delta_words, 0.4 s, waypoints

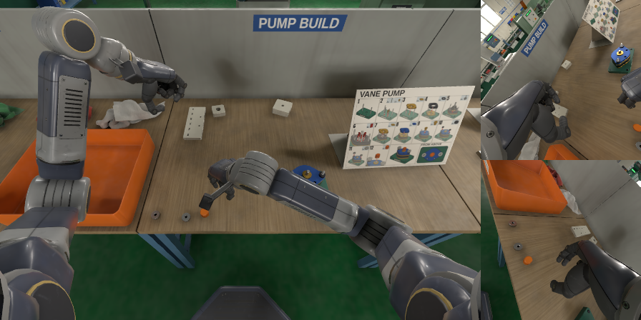R -49 548 302, 1 100 0, -62 1 79, 40, tips 15 19 124, 23 74 125, 6 74 125, -10 40 66, -22 39 60. L -178 351 431, 1 100 2, -65 2 -76, 17, tips 17 -24 107, 17 -70 108, 6 -44 75, -10 -40 66, -21 -39 59. Base. Head 0 53. Camera 706, 0 80 60, 100 0 0

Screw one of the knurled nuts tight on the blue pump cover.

R left 124 down 86 near 23 ccw 7 close 1t500500501m500500500r500500500l500500500 L left 42 up 27 away 3 tipnear 1 ccw 1 close 1t500500500i500500500m500500500r500500499l500500499 B500500500
